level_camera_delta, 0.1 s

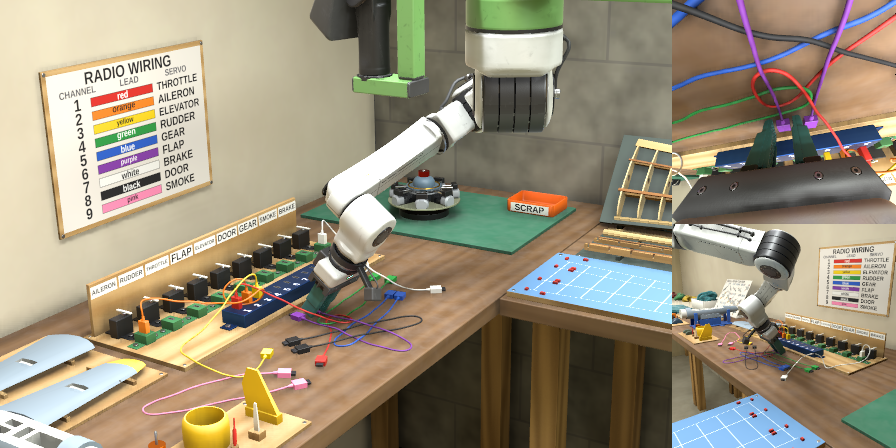R -63 738 1787, -45 82 35, -62 0 -79, 25. Base. Camera 756, -1 31 95, 100 3 0

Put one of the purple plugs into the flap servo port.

R500500500500500500475 B500500500
